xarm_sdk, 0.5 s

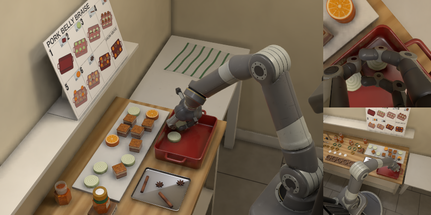R 647 -128 33, 38 -18 -91, -42 -91 0, 50, tips 0 -36 176, 30 -21 141, 0 37 180, -30 -21 141. Base. Camera -219 1076 1376, 48 -59 -65, -78 -62 -1
arm.set_servo_cartesian([647.4, -128.4, 33.3, -180.0, -25.1, -25.0])
arm.set_gripper_position(278)
arm.move_thumb(0.0, -36.2, 176.3)
arm.move_index(30.3, -21.1, 141.1)
arm.move_middle(0.0, 36.9, 180.4)
arm.move_ring(-30.3, -21.1, 141.1)
base.move(0.0, 0.0, 0.0)

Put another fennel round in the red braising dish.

arm.set_servo_cartesian([646.9, -128.2, 33.9, -180.0, -25.2, -25.1])
arm.set_gripper_position(374)
arm.move_thumb(0.0, -47.2, 176.2)
arm.move_middle(0.0, 44.9, 180.4)
base.move(0.1, 0.0, 0.0)
